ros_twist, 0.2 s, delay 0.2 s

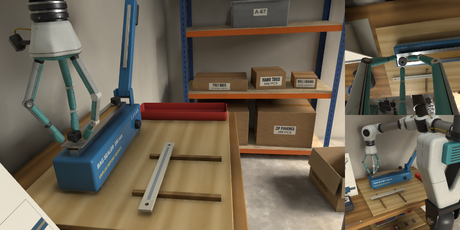R 632 110 135, 0 0 -100, -60 -80 0, 38, tips 0 -25 199, 22 13 199, -22 13 199. Base. Camera 351 551 349, 18 -91 -36, -98 -17 -6

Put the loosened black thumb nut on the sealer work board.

twist: {linear: {x: 0.000, y: 0.000, z: -0.002}, angular: {x: 0.03, y: 0.00, z: -2.23}}
gripper: {position: 0.038}
thumb: {thumb_x: 0.000, thumb_y: 0.000, thumb_z: 0.000}
index: {index_x: 0.000, index_y: 0.000, index_z: 0.000}
middle: {middle_x: 0.000, middle_y: 0.000, middle_z: 0.000}
cmd_vel: {linear: {x: 0.000, y: 0.000}, angular: {z: 0.00}}
